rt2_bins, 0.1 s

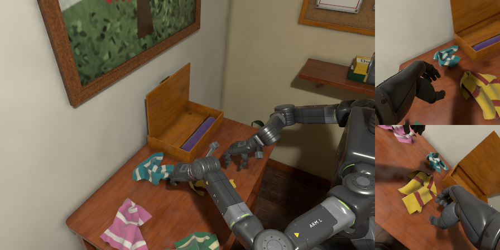R 448 51 91, 2 0 -100, 99 16 2, 40, tips 15 20 124, 21 74 125, 4 74 125, -12 75 122, -28 77 109. L 571 269 152, 1 -27 -96, -100 0 -1, 37, tips 15 -21 125, 21 -73 125, 4 -72 125, -12 -73 121, -28 -75 109. Camera 237 894 982, 37 -69 -62, -88 -47 0

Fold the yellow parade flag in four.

0 128 137 125 129 129 120 149 128 128 128 128 128 128 128 128 128 128 128 128 128 128 128 122 140 134 122 128 128 157 128 128 128 128 128 128 128 128 128 128 128 128 128 128 128
